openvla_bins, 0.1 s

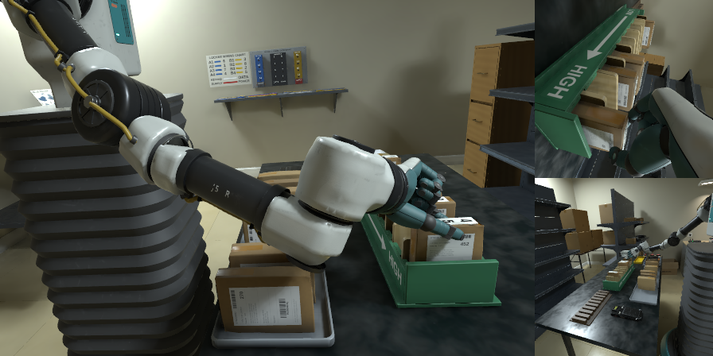R 244 64 461, 88 46 11, 7 -34 94, 15, tips 15 26 124, 15 69 125, 6 45 64, -10 42 58, -21 41 53. Base. Camera 1093, -9 -95 -31

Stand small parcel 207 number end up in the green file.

123 121 127 128 128 128 63 128 125 128 128 131 128 128 128 130 128 128 130 128 128 130 128 128 128
